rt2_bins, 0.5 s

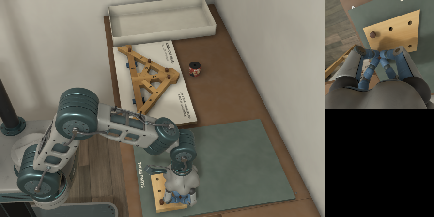R 530 -140 52, 0 0 -100, 80 60 0, 8, tips 0 -14 154, 13 0 155, 0 13 154, -13 0 154. Base. Camera 472 -750 1115, 1 68 -73, 100 -3 -2

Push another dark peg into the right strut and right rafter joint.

0 128 128 148 128 128 128 255 128 128 128 128 128 128 128 128 128 128 128 128 128 128 128
